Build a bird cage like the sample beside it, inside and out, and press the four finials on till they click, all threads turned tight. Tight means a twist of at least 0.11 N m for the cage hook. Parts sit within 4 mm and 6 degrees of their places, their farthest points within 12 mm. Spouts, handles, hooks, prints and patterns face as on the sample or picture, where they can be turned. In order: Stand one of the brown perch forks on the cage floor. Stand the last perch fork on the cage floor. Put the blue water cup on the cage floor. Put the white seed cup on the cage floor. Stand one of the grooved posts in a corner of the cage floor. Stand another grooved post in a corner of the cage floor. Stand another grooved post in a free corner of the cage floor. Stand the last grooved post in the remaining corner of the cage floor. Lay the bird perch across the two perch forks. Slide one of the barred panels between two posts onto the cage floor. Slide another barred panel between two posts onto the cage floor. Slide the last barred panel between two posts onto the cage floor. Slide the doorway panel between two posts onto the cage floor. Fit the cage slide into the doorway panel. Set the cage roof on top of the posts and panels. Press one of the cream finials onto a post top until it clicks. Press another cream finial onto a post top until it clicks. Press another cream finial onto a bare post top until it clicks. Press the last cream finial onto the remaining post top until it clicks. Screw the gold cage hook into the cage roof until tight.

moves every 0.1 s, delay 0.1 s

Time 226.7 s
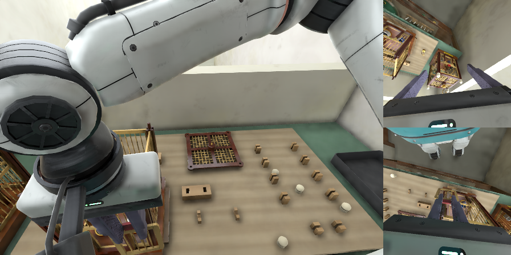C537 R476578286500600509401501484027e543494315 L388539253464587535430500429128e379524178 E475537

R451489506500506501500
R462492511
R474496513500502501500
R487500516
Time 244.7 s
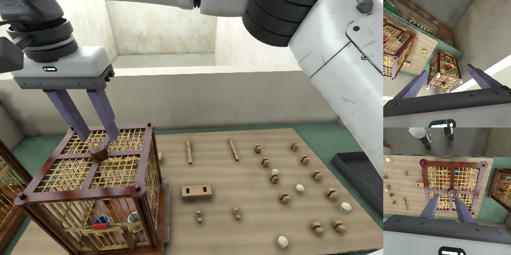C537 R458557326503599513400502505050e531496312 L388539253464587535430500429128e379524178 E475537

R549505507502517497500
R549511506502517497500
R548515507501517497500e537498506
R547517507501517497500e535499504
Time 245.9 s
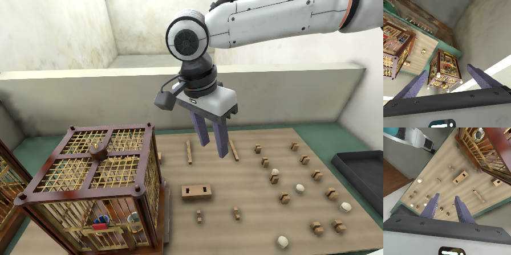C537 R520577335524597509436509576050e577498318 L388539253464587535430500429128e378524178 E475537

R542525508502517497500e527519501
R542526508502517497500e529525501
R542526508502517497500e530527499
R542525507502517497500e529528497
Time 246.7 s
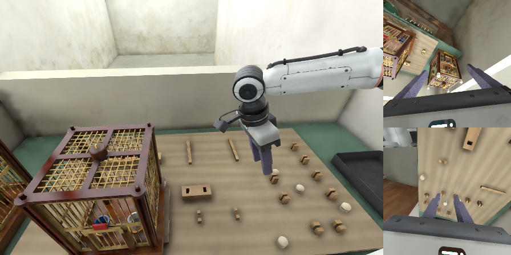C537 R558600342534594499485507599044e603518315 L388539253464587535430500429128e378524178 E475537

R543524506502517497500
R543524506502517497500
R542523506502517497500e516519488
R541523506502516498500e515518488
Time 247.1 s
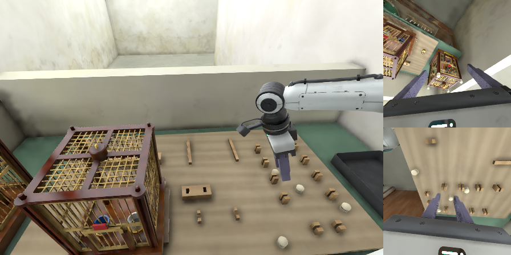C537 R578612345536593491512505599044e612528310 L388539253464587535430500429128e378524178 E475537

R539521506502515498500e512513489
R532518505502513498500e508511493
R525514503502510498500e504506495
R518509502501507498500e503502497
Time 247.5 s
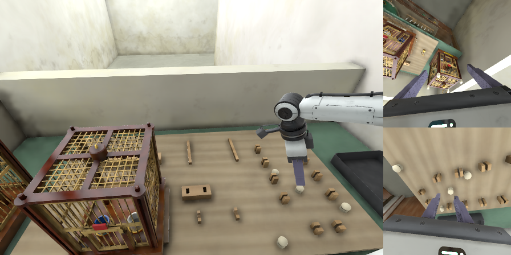C537 R594621347536592485535502594044e618535305 L388539253464587535430500429128e378524178 E475537

R511506502501504499500
R505503500
hold
R500500500500500500500
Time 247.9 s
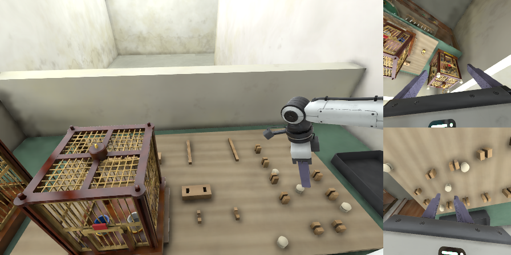C537 R600624348537592483542500591044e619535304 L388539253464587535430500429128e378524178 E475537

R500500501
hold
hold
hold
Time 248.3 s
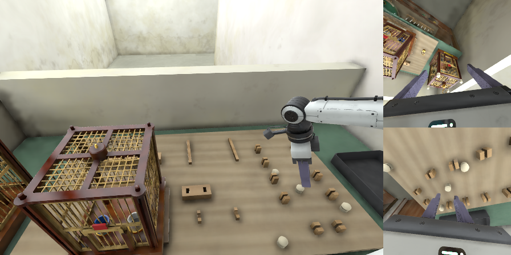C537 R600624348537592483542500591044e619535304 L388539253464587535430500429128e378524178 E475537

R500506500
R500514500
R500520501
R500523501
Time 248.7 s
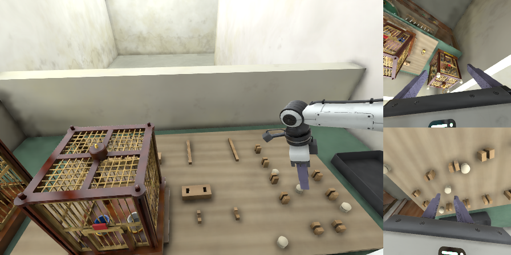C537 R600628348537591483542500591044e618536305 L388539253464587535430500429128e378524178 E475537

R500522500
R500518500
R499513500
R499508500
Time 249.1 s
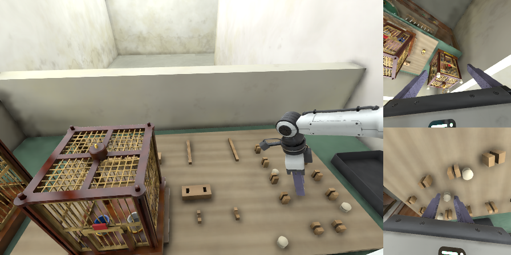C537 R600637348537591483542500591044e615538308 L388539253464587535430500429128e378524178 E475537

R500504500
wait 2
R500500500500500500460
R500500500500500500460
R500500500500500500460
hold
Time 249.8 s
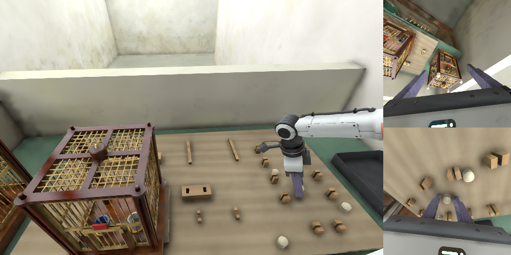C537 R600639348537591483542500591044e615538308 L388539253464587535430500429128e378524178 E475537

R500500500500500500466
hold
hold
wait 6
R500492500
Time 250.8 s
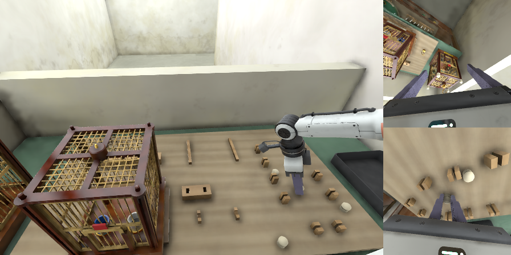C537 R600639348537591483542500591022e615538308 L388539253464587535430500429128e378524178 E475537

R500483501500498500500
R500476501500493500500
R500472500500489499500
R498466500500486499500
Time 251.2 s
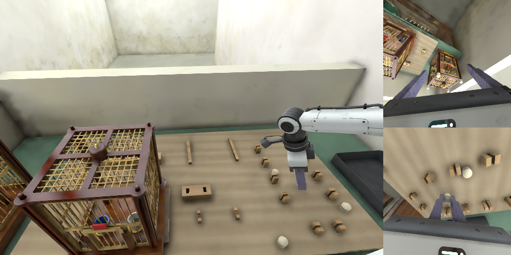C537 R600630349538592486535500594022e617537306 L388539253464587535430500429128e378524178 E475537

R495462500500483500500
R490462499499482500500
R484463497499483499500
R478466496499483499500
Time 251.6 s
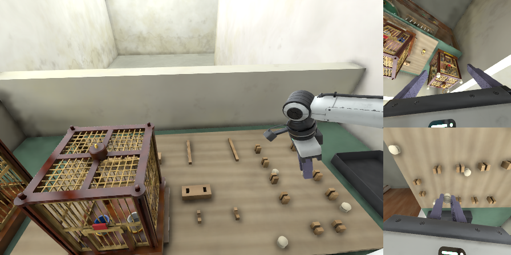C537 R597614348540592497510499600022e622535300 L388539253464587535430500429128e378524178 E475537

R475469496500482500500
R472471495500482500500
R470473494499483500500
R468475494499483500500
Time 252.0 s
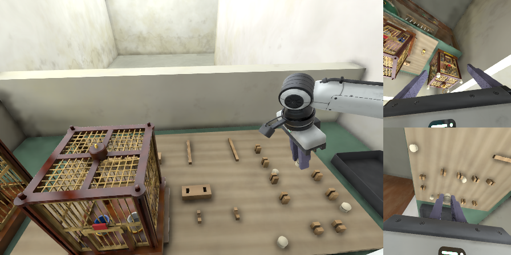C537 R585600346540591508482499598022e622533300 L388539253464587535430500429128e378524178 E475537

R467477493499483500500
R466478493500483500500
R465479493500482500500e486485513
R464479492499482500500
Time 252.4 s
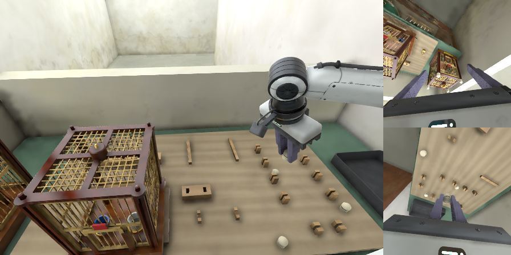C537 R570589343537591519456499590022e617529305 L388539253464587535430500429128e378524178 E475537

R464480491499483500500
R464481491500483500500
R464481491500482500500
R463482491500482500500
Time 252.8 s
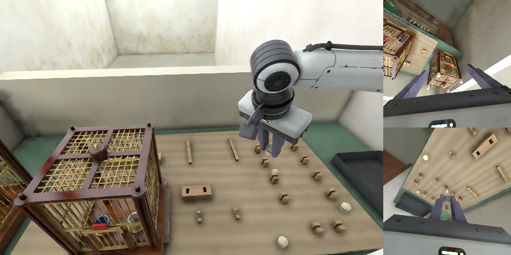C537 R554580339531591528433500574022e609523312 L388539253464587535430500429128e378524178 E475537

R463483491499483501500e478479509
R463483490499483501500e479473505
R463483489500482500500e476477506
R462484489500482500500e475483507
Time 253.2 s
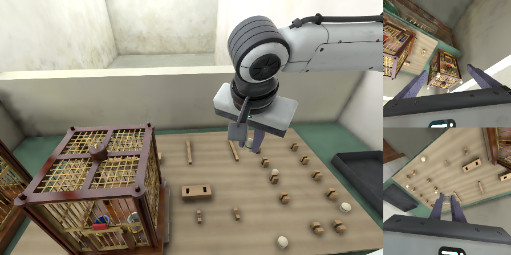C537 R537572335522591535415500553022e599513316 L388539253464587535430500429128e378524178 E475537

R461485489500483501500e475485506
R462486488500483500500e475485505
R462486488500482500500
R461486488499482501500
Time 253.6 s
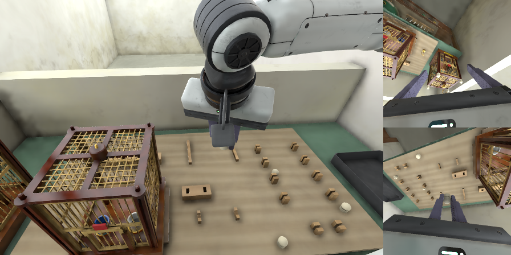C537 R520566329512591540404500528022e587506319 L388539253464587535430500429128e378524178 E475537

R461487487499482501500
R461488487500482500500
R461488487500482500500
R460489487500483500500
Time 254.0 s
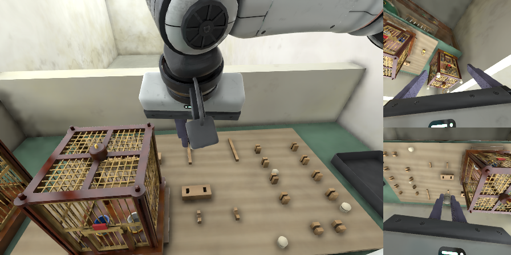C537 R502560323501591541400501501022e574501320 L388539253464587535430500429128e378524178 E475537

R459491487500483501500e473492499
R459493487500482501500e475494498
R460493486500482501500e475497498
R460495486500482501500e474499499
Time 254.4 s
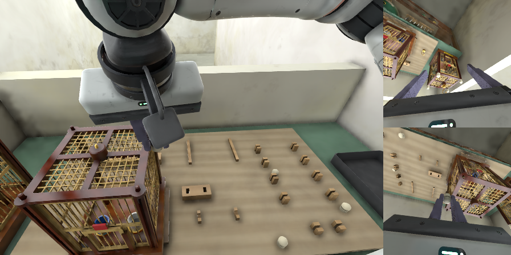C537 R484556317490591539404501474022e562498320 L388539253464587535430500429128e378524178 E475537

R459496487500482500500
R458498487500482500500
R459500486500482501500
R459502486500482501500
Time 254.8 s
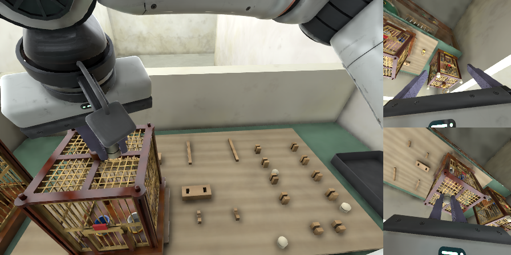C537 R466555311480592535415501448022e549498319 L388540253464587535430500429128e379524178 E475537

R459504487500482501500
R459506487500482501500
R460506487500483501500
R461507487501483501500
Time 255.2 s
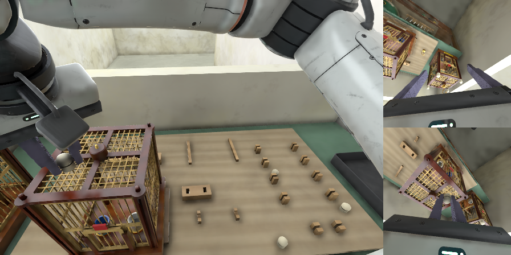C537 R448557305471592527432500427022e537502318 L388540253464587535430500429128e378524178 E475537

R463508487500483501500
R468509489500485500500
R475509492500488500500
R483507494500492501500
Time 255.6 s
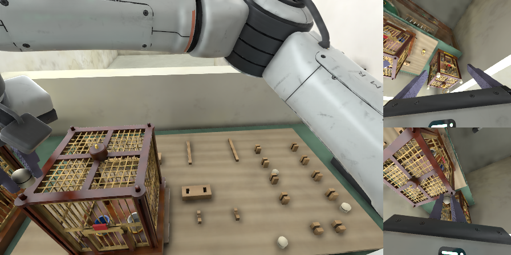C537 R432560299465592520452501412022e525507315 L388540253464587535430500429128e379524178 E475537

R490505496500495501500
R495502498
hold
hold
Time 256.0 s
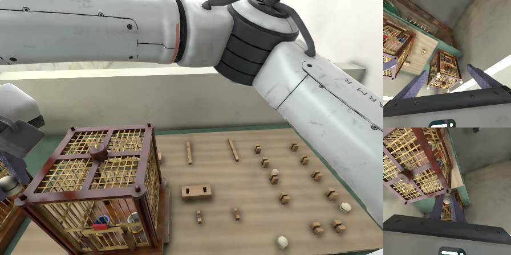C537 R428562298463591517458500409022e522510314 L388540253464587535430500429128e378524178 E475537

hold
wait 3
R501505500
R502510500
R502511500
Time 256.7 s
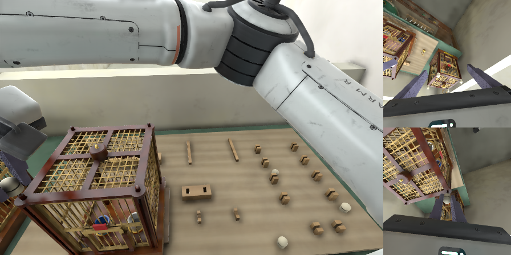C537 R428564298463591517457500410022e522510315 L388540253464587535430500429128e378524178 E475537

R501510500
R500510500
R500512499
R500512499500499500500
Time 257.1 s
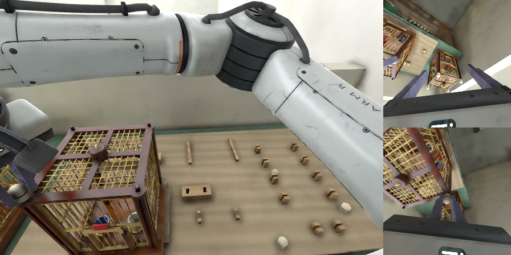C537 R428568298463591518457500410022e522513316 L388540253464587535430500429128e378524178 E475537

R501515500
R500516501
hold
hold
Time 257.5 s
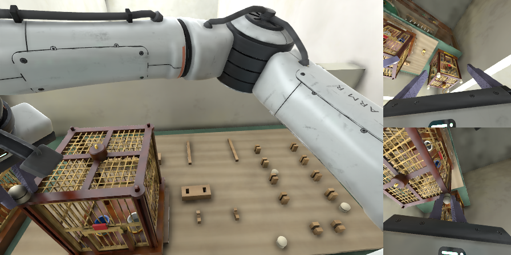C537 R428568298461590518458500409022e522514317 L388540253464587535430500429128e378525178 E475537

R501512500
R501508500
R501504500
R501502500499500497516
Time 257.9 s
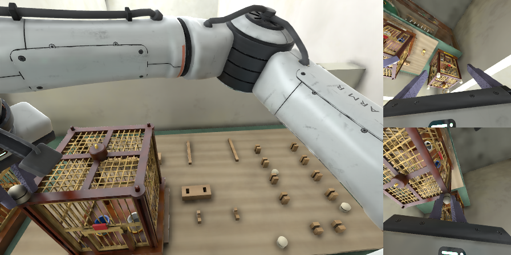C537 R428568298461591518458500409022e523513317 L388540253464587535430500429128e378525178 E475537

R501501500
hold
R500501500
R500500500500500500500
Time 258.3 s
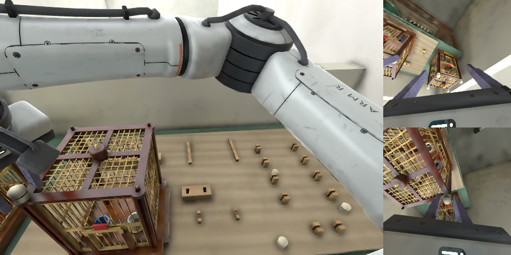C537 R429568298463591517458500409038e522513316 L388539253464587535430500429128e378524178 E475537

hold
hold
hold
R500491500e501492497
R503481501500501500500
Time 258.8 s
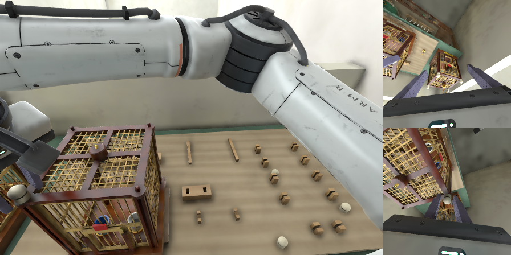C537 R429569298463591517458500409038e522513316 L388539253464587535430500429128e378524178 E475537

R512474505499503500500
R523472510498506499500
R536479516498509499500
R545489519497511499500
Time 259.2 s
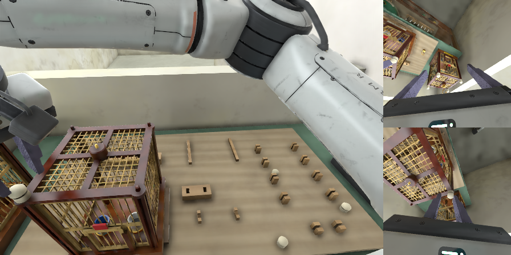C537 R434558300464592518454499411038e527508316 L388539253464587535430500429128e379524178 E475537

R549497521496512498500e541497514
R550502522496513498500e543499512
R550507521496514498500e543504511
R550510521496513498500e543508509
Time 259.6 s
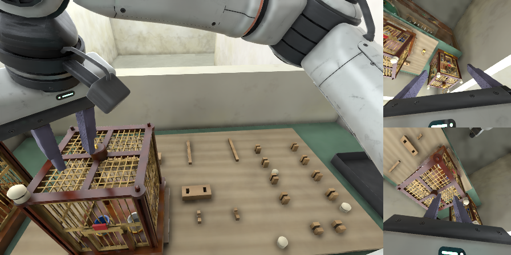C537 R455555309469593519438495421038e545506322 L388539253464587535430500429128e378524178 E475537

R549513521496513498500e543510507
R548516521496513498500e542512504
R547519520496513497500e542513502
R547521519496513497500
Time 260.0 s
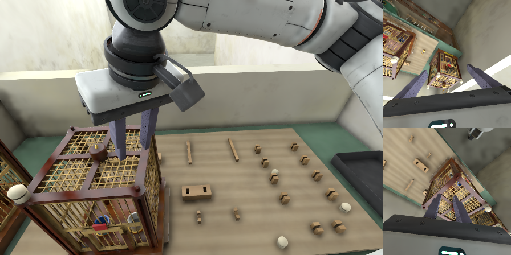C537 R477561319474595519424492436038e565511326 L388539253464587535430500429128e378524178 E475537

R546523519497513498500
R545524519497513498506
R544525519496513498500
R544526519496513498500
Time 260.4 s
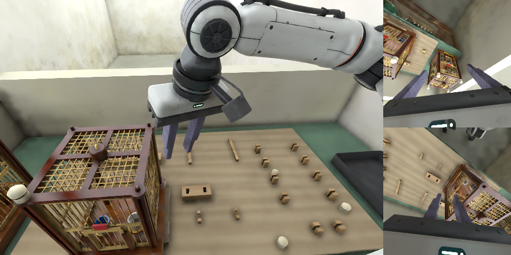C537 R498571328481596518412491453038e584519324 L388539253464587535430500429128e378524178 E475537

R543527519497513498500
R543527518496513498500e534513484
R543527518496513498500
R543527519497513498500
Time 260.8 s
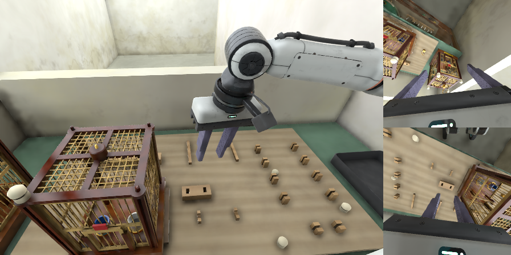C537 R517583336486598515404491472044e601527318 L388539253464587535430500429128e378524178 E475537

R543527519497513498500
R543526519497513498500
R543527519497513498500
R543527519496513499500
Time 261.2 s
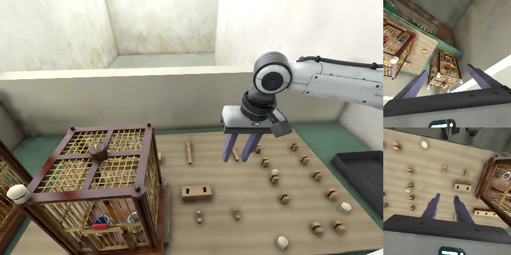C537 R537595344492599512401493493044e613533310 L388539253464587535430500429128e378524178 E475537

R543526519496513499500
R542526519497513498500
R542526519497512498500
R542526519497512498500
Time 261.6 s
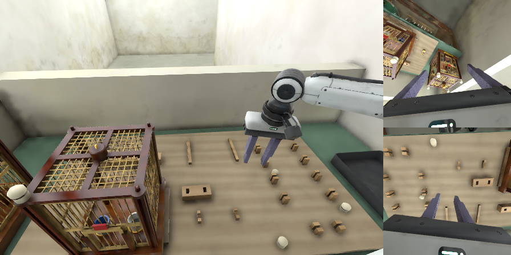C537 R556607353496600507401495513044e619537303 L388539253464587535430500429128e378524178 E475537

R542525519497513498500
R540524519497513498500
R535521516498511499500
R528518513499508499500e500499503
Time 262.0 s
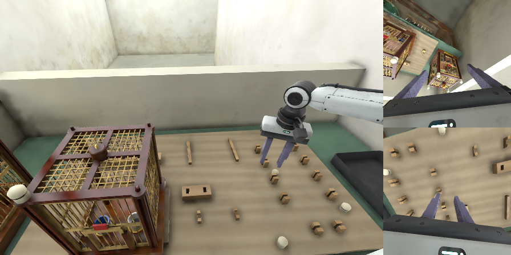C537 R574619362499600502405498533044e621539302 L388539253464587535430500429128e378524178 E475537

R520512509499506499500
R512506506499504499500
R506504502
hold
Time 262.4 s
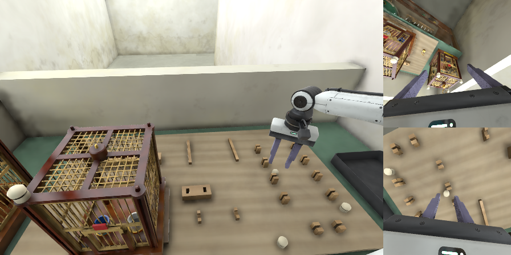C537 R584624366500600500409500542044e620539303 L388539253464587535430500429128e378524178 E475537

hold
hold
hold
R499506500
R499514500
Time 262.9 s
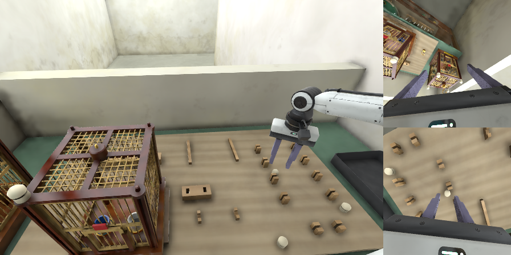C537 R584625366500600500409500542044e620539303 L388539253464587535430500429128e378524178 E475537

R500521500
R501524500
R500522500
R499518500501500501500
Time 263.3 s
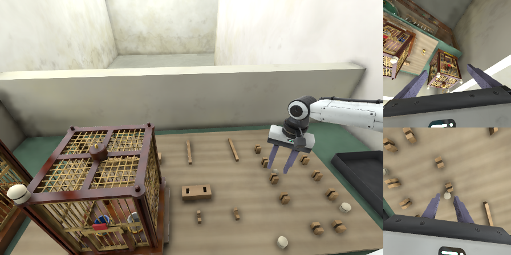C537 R584633366500600500409500542044e619540304 L388539253464587535430500429128e378524178 E475537

R500513500
R500509500
R500505500
hold
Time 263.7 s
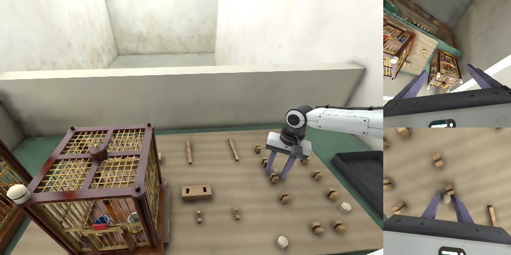C537 R584639366499600500409499542044e618542305 L388539253464587535430500429128e378524178 E475537

hold
R500500500500500500460
R500500501500500500460
R500500500500500500460
hold
R500500500500500499460
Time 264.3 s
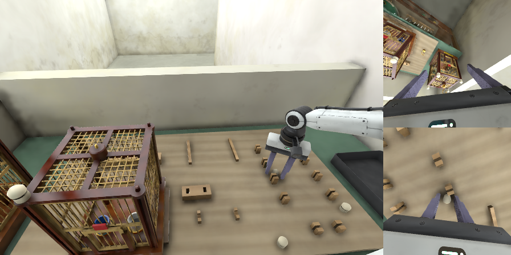C537 R584640366499600500409499542043e617542305 L388539253464587535430500429128e378524178 E475537

R500500500500500500477
hold
hold
hold
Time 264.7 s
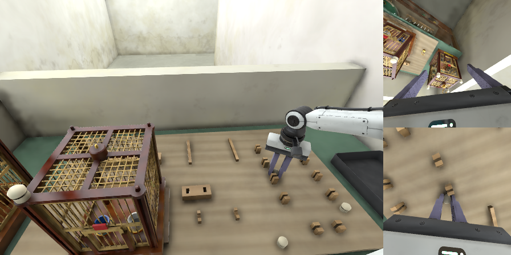C537 R584640366500600500409499542022e618542305 L388539253464587535430500429128e378524178 E475537

hold
R498492501
R495484501
R485477501
R476472502
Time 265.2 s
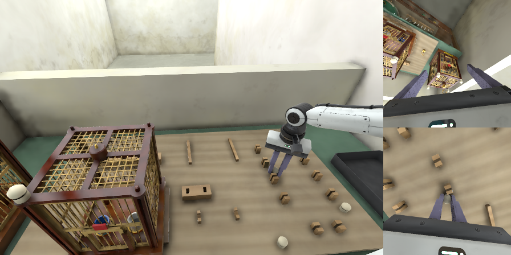C537 R583636366499600501409499542022e618541305 L388539253464587535430500429128e378524178 E475537

R469468503500499499500
R465467503
R464467502499499500500e487491514
R464468501e485490514
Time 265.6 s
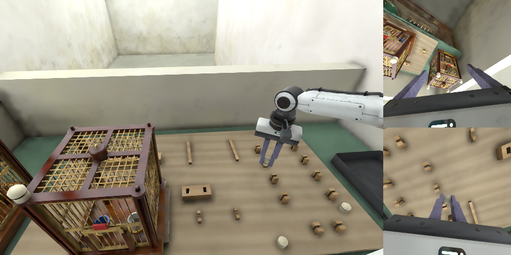C537 R570623367500600501409500541022e615539308 L388539253464587535430500429128e378524178 E475537

R468471501500499500500e485490512
R472476501
R480483501
R487489500
